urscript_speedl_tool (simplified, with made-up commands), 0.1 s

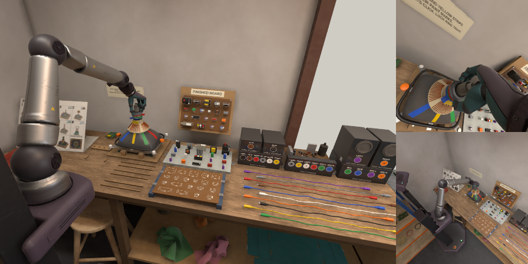R -334 459 1109, -1 100 -2, 39 2 92, 53, tips 15 13 124, 24 81 125, 6 81 125, -10 40 66, -21 39 59. Base. Camera 708, 1 46 89, 100 -3 0

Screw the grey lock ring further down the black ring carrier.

speedl(in_tool([0.004, 0.001, -0.003, 0.03, 0.00, -1.69]), a=5)
rq_move(112)
set_thumb([0.000, 0.000, 0.000])
set_index([0.000, 0.000, 0.000])
set_middle([0.000, 0.000, 0.000])
set_ring([0.000, 0.000, 0.000])
set_little([0.000, 0.000, 0.000])
set_base([0.000, 0.000, 0.00])
